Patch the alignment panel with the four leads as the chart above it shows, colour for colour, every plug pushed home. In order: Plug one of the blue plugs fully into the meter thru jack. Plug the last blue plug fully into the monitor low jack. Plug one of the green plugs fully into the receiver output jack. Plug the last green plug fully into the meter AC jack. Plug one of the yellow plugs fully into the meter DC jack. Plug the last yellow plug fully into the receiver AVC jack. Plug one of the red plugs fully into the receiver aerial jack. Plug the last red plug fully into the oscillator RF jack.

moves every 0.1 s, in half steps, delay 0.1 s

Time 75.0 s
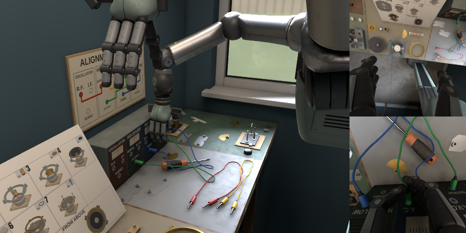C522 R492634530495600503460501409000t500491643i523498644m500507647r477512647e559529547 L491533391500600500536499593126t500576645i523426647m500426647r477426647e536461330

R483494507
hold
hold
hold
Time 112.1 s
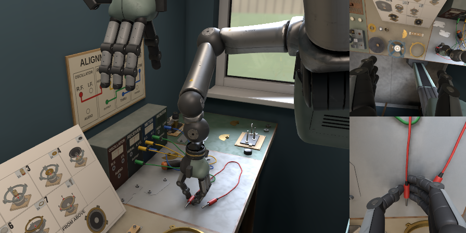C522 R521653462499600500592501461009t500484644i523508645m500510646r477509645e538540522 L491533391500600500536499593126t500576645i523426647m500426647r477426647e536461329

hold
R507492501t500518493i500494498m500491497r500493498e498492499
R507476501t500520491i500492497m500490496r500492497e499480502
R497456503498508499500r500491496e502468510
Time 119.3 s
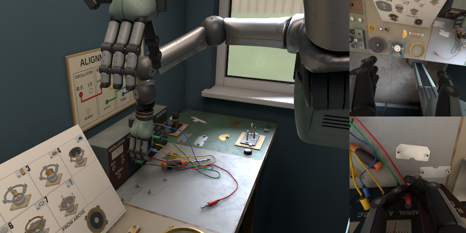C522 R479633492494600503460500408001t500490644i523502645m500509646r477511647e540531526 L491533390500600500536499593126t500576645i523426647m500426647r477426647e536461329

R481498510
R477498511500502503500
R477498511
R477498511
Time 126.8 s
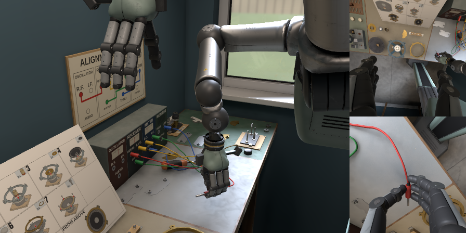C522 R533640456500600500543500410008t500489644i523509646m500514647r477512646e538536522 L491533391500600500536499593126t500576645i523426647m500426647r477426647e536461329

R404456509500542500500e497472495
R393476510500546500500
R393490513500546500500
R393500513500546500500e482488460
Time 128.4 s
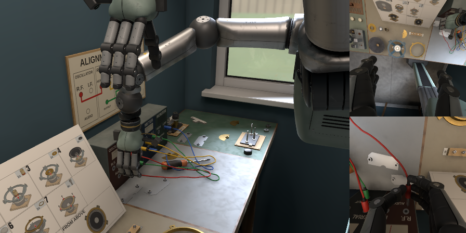C522 R473632465500600499471499404008t500489644i523508645m500514647r477512646e530530504 L491533390500600500536499593126t500576645i523426647m500426647r477426647e536461329

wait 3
R504498501
hold
R503498503
hold
hold
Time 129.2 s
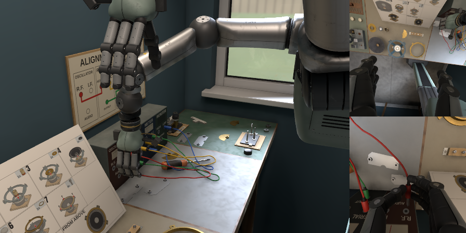C522 R473632466500600499471499404008t500489644i523507645m500514647r477512646e530530504 L491533390500600500536499593126t500576645i523426647m500426647r477426647e536461329

hold
R493500508501506498500
R484500512501512498500
R484500512
R489498509500504500500
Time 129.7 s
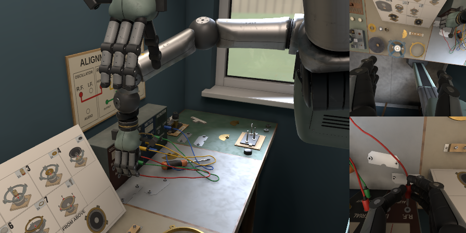C522 R471632467501600500466500406008t500489644i523507645m500514647r477512646e529531501 L491533390500600500536499593126t500576645i523426647m500426647r477426647e536461329

R491498508
R492498506
R489496506
R486496509
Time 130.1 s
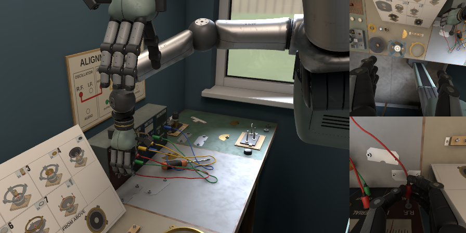C522 R468632468501600500465500406008t500489644i523507645m500514647r477512646e529531500 L491533390500600500536499593126t500576645i523426647m500426647r477426647e536461329

R489498509
R491498508
R492498509
hold
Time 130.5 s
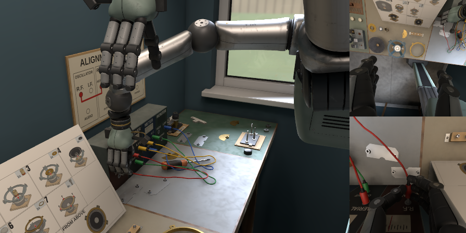C522 R465632469501600500466500406008t500489644i523507645m500514647r477512646e528532497 L491533390500600500536499593126t500576645i523426647m500426647r477426647e536461329

hold
hold
hold
R503498503t500518491m500487495
R504498501t500512494i500497498m500491496r500493497
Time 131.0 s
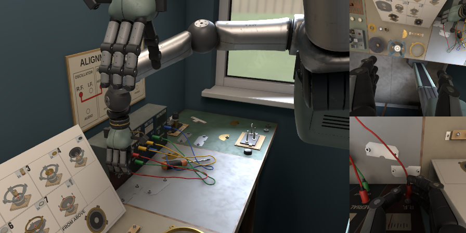C522 R465632470501600500466500406008t500489644i523507645m500514647r477512646e528532497 L491533390500600500536499593126t500576645i523426647m500426647r477426647e536461329

R511502499502504504500t500501499i500505500m500498498r500500499
R518504495503508508500t500493501i500510501m500503499r500505500
R523506489503510508500t500492501i500510501r500505500
R523504486503508508500t500492501m500503500r500504500
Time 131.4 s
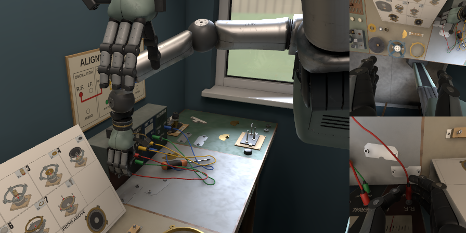C522 R467632469497600502462501408013t500486644i523513646m500516646r477515646e529532500 L491533391501600500536499593126t500576645i523426647m500426647r477426647e536461329

R515500492502504507500t500495501i500503501r500502500
R507500498500502503500t500498500m500501500
hold
Rt500501500
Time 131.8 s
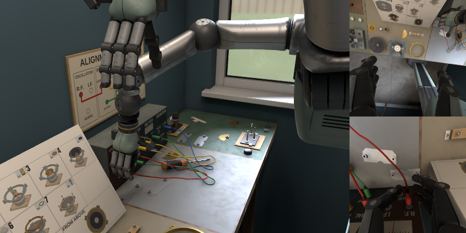C522 R469633467494600503459500409020t500480645i523518647m500518646r477518647e530532503 L491533390500600501536499593126t500576645i523426647m500426647r477426647e536461329

Ri500499500
hold
Rt500501500i500498500m500499500r500498500
Rt500504500i500495500m500496500r500495500
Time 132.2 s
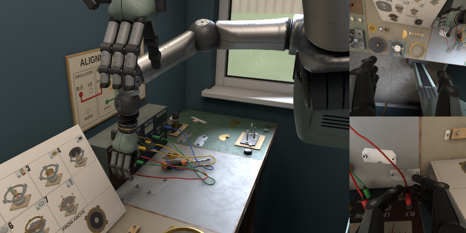C522 R469633467494600503459500409019t500481645i523517647m500518646r477518647e530532503 L491533390500600500536499593126t500576645i523426647m500426647r477426647e536461329

Rt500504500i500495500
Rt500504500i500495500m500496500r500495500
Rt500504500i500495500m500496500r500495500
Rt500504500i500495500m500496500r500495500
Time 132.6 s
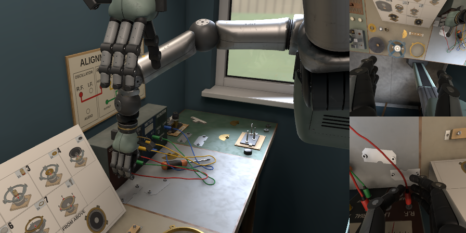C522 R469633467494600503459500409011t500485645i523512647m500514646r477513647e530532503 L491533390500600500536499593126t500576645i523426647m500426647r477426647e536461329

Rt500504500i500494500m500496500r500499500
Rt500499500i500494500m500495500
Rt500499500i500494500m500495500
Ri500494500m500495500
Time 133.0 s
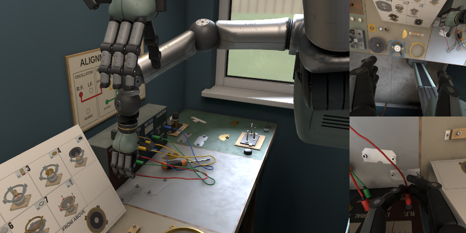C522 R469633467494600503459500409005t500486645i523506647m500509647r477512647e530532503 L491533390500600500536499593126t500576645i523426647m500426647r477426647e536461329

Rm500495500
Rt500507497i500497498m500497498r500495498
Rt500513495i500495497m500495497r500492497
Rt500514495i500495497m500494497
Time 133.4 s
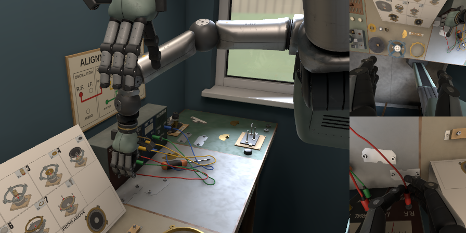C522 R469633467494600503459500409003t500486645i523501646m500506647r477511647e530532503 L491533390500600500536499593126t500576645i523426647m500426647r477426647e536461329

R502498501t500513494r500492497
R499496504t500514494i500495498m500492497r500491497
R495496506t500515493i500495497m500491496r500490496
R489498509t500515493
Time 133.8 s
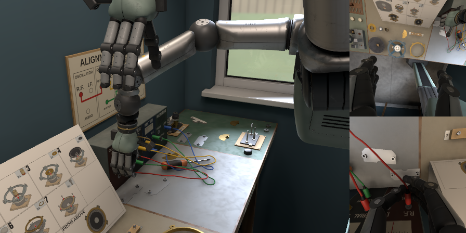C522 R468633467494600503459500409000t500489644i523498645m500507647r477511647e530532503 L491533390500600500536499593126t500576645i523426647m500426647r477426647e536461329

R484498512
R480498514
R476496516
R474496514
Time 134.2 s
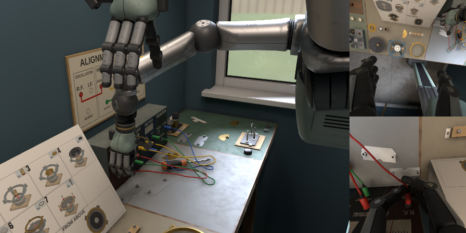C522 R467633468495600503460500408000t500490644i523496643m500507647r477511647e529533500 L492533390500600501536499593126t500576645i523426647m500426647r477426647e536461329

R473496516
R478496513
R484496510
R484494510
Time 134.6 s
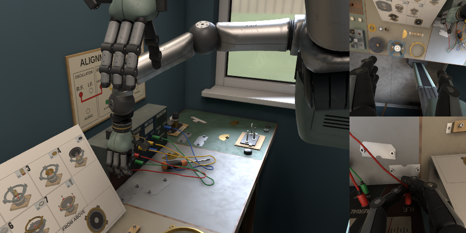C522 R465634469495600503460501409000t500490644i523495643m500507647r477511647e529534499 L491533390500600500536499593126t500576645i523426647m500426647r477426647e536461329

hold
hold
hold
R482494511
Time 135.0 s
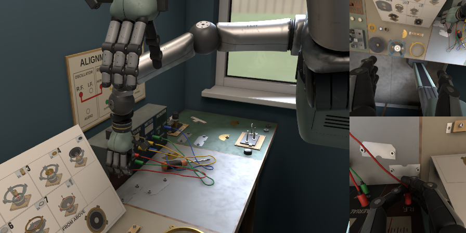C522 R465634469495600503460501409000t500490644i523495643m500507647r477511647e529534498 L492533390500600501536499593126t500576645i523426647m500426647r477426647e536461329

hold
R479494511
hold
hold
hold
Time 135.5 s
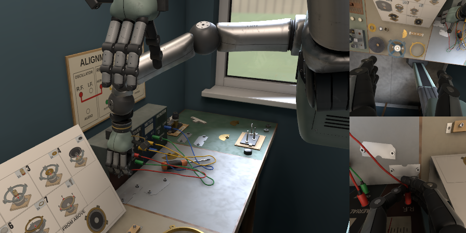C522 R465634469496600503460501409000t500490644i523495643m500507647r477511647e529534498 L492533390500600501536499593126t500576645i523426647m500426647r477426647e536461330

R493494505t500512494i500502501m500493497r500492497
R504494501t500503498i500511503m500501499r500499499
R506494500t500492501i500522504m500510500r500507500
R507492498t500488501i500522503m500513500r500509500
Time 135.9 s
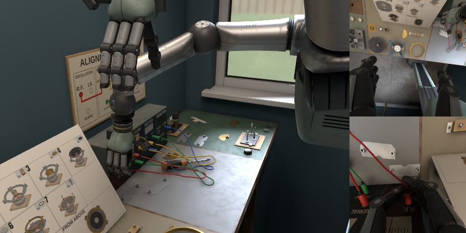C522 R465633469494600503459500409004t500488644i523504645m500510646r477513647e529533500 L490533391501600500536499593126t500576645i523426647m500426647r477426647e536461330

R512476495t500487501i500518501m500512500r500509500
R525462493i500509500m500507500r500505500e501472517
R546456495t500496500
R567458505t500499500
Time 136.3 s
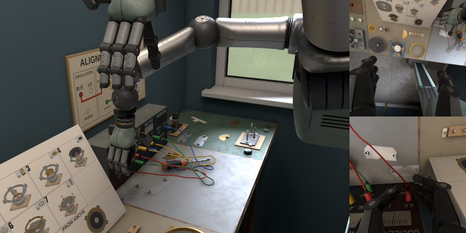C522 R470627468494600503459500409027t500477645i523521646m500521647r477521647e531528506 L491533390500600501536499593126t500576645i523426647m500426647r477426647e536461329

R581470526498506496500e527468566
R590482546495512493500t500501500e535468573
R593492558495516490500e542480579
R591496561494518489500e548496582
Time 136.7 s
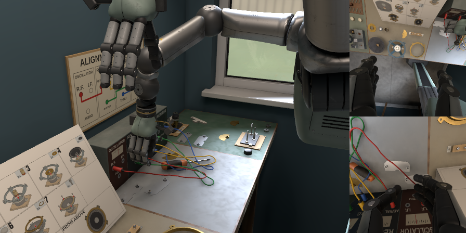C522 R488623476497600501452500412027t500477645i523521646m500521647r477521647e539521523 L491533391500600500536499593126t500576645i523426647m500426647r477426647e536461329

R589498562494518489500e552502577
R588500564492520488500e559504578
R586504562492520488500e563508574
R586506562492522488500e567512569
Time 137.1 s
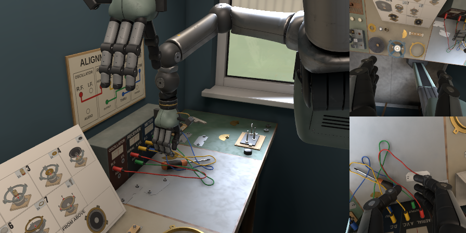C522 R507623489505600496440500420027t500477645i523521646m500521647r477521647e552522540 L491533391500600501536499593126t500576645i523426647m500426647r477426647e536461329

R588510564491522489500e574512565
R586516562491520489500
R586524559492520491500
R585532558492518491500
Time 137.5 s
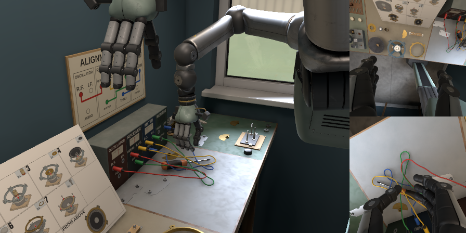C522 R523626501511599489430500429027t500477645i523521646m500521647r477521647e565524551 L491533391500600500536499593126t500576645i523426647m500426647r477426647e536461329

R580540557491516492500
R576546553492516493500
R561546543495512496500
R543540530497506497500
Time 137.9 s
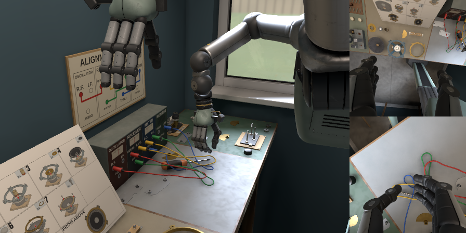C522 R539635513514597482421500438027t500477645i523521646m500521647r477521647e583530561 L491533391500600500536499593126t500576645i523426647m500426647r477426647e536461329

R527530518
R515520508
R506510502
R503502500
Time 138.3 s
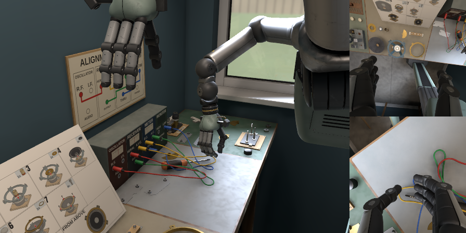C522 R544641517514597480420500440027t500477645i523521646m500521647r477521647e589534563 L491533391500600500536500593126t500576645i523426647m500426647r477426647e536461329

hold
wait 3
R500498497
hold
R500498497
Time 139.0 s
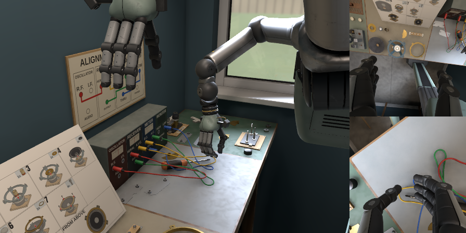C522 R544641517514597481420500440027t500477645i523521646m500521647r477521647e589534563 L491533391500600500536500593126t500576645i523426647m500426647r477426647e536461329

hold
hold
R505510507500502500500
R507522514
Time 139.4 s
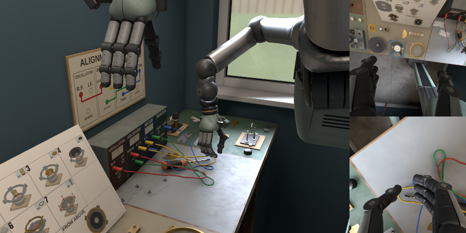C522 R544641517514597480420500440027t500477645i523521646m500521647r477521647e589534563 L491533391500600500536500593126t500576645i523426647m500426647r477426647e536461329

R505528510
R503528503
R501524498
R501520498
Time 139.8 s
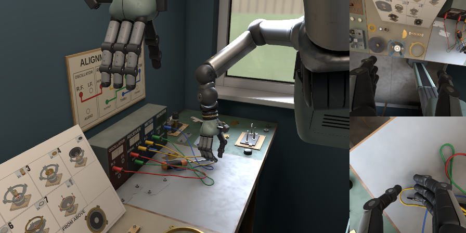C522 R545648519515597480420500440027t500477645i523521646m500521647r477521647e588537562 L491533391500600500536500593126t500576645i523426647m500426647r477426647e536461329

R500514503
R501506508
R498502514
R497500519
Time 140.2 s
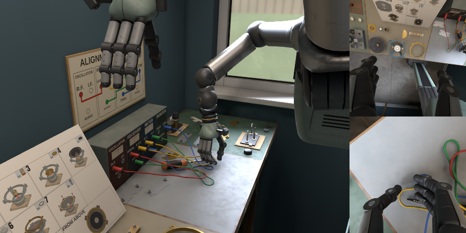C522 R544650520514597480420500440027t500477645i523521646m500521647r477521647e588538562 L491533391500600500536500593126t500576645i523426647m500426647r477426647e536461329

R493498520
R490498523
R488498526
R487498524
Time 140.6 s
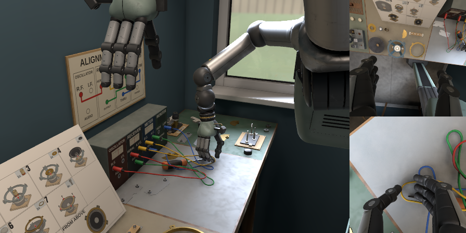C522 R542650525514597480420500440027t500477645i523521646m500521647r477521647e588538562 L491533391500600500536500593126t500576645i523426647m500426647r477426647e536461329

R486498522
R484498521
R484498518
R484498515
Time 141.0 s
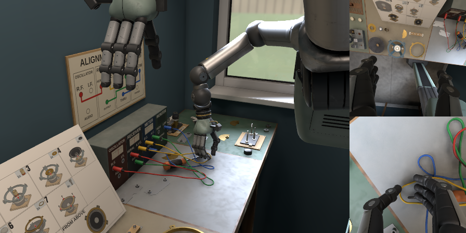C522 R539650530514597480420500440027t500477645i523521646m500521647r477521647e587538562 L491533391500600500536500593126t500576645i523426647m500426647r477426647e536461329

R487498512
R489498509
R492500506
R495500503
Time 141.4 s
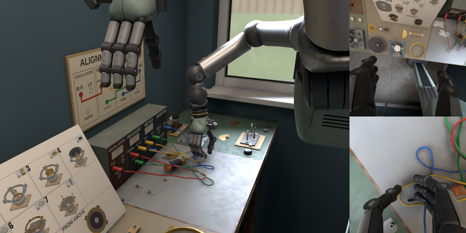C522 R536650533514597480420500440027t500477645i523521646m500521647r477521647e585538561 L491533391500600500536500593126t500576645i523426647m500426647r477426647e536461329

R496498502
R497498500
R501496498
R507492495
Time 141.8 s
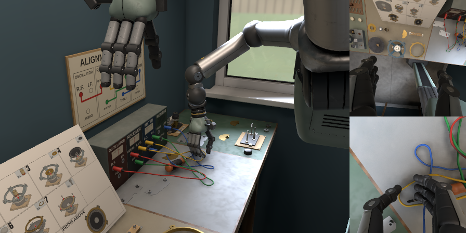C522 R535650533514597480420500440027t500477645i523521646m500521647r477521647e584538561 L491533391500600500536500593126t500576645i523426647m500426647r477426647e536461329

R510484495
R511474494
R512462489e509478505
R512452489
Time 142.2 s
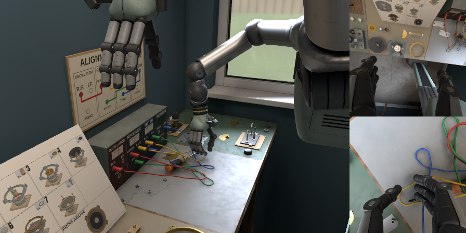C522 R536646532514597480420500440027t500477645i523521646m500521647r477521647e586536562 L491533391500600500536500593126t500576645i523426647m500426647r477426647e536461329

R511448491
R508452491
R505470494
hold
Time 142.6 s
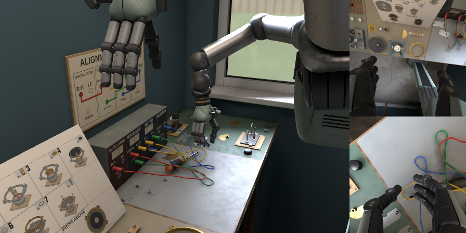C522 R538636531514597480420500440027t500477645i523521646m500521647r477521647e591531563 L491533391500600500536500593126t500576645i523426647m500426647r477426647e536461329

R501498498
R501498498
R500496497
R494492489500492497500
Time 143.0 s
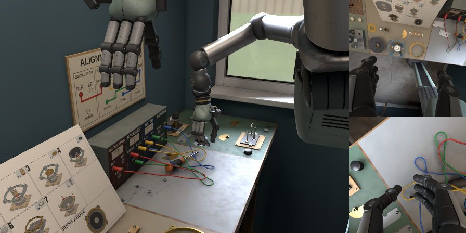C522 R538636531514597480420500440027t500477645i523521646m500521647r477521647e590531563 L491533391500600500536500593126t500576645i523426647m500426647r477426647e536461329

R484486478501484493500
R472480468502474489500
R466478460502464486500e401474458
R466480460503460484500e393464446
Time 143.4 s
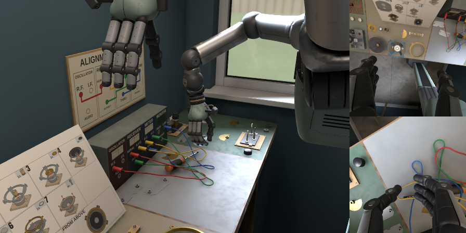C522 R534633526523596484430505429027t500477645i523521646m500521647r477521647e581530560 L491533391500600500536500593126t500576645i523426647m500426647r477426647e536461329

R466482463503458484500e389458429
R465486464506458484500e391466418
R462492467508456485500e399482415
R461500469508458485500e407494408
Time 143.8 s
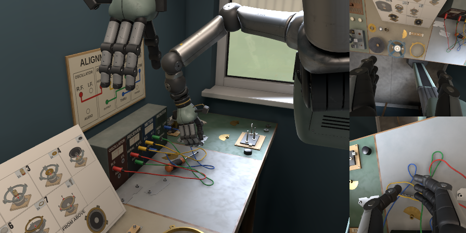C522 R525630517539592499461516409027t500477645i523521646m500521647r477521647e554521542 L491533391500600500536500593126t500576645i523426647m500426647r477426647e536461329

R457506470509458487500e409490391
R454514470511460488500e415506381
R448514471511464491500
R457514476508476494500
